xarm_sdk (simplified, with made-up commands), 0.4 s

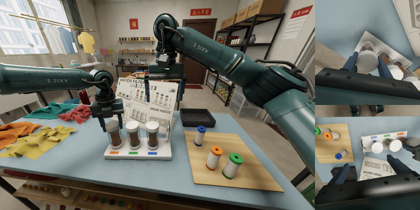R 476 -67 276, 0 0 -100, 0 100 0, 110. L 495 150 139, 1 1 -100, 23 -97 0, 55. Base. Head -5 28. Camera 121 -8 433, 88 -8 -46, -9 -100 0
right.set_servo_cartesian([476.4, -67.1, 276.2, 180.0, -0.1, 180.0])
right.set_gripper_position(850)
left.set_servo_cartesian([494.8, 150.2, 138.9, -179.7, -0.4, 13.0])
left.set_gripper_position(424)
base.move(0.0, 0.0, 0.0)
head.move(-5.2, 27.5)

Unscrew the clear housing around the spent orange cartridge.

right.set_servo_cartesian([475.7, -67.0, 276.8, 180.0, 0.0, 180.0])
left.set_servo_cartesian([490.5, 150.0, 138.0, -179.7, 0.3, 60.6])
left.set_gripper_position(347)
base.move(-0.1, -0.1, 0.0)
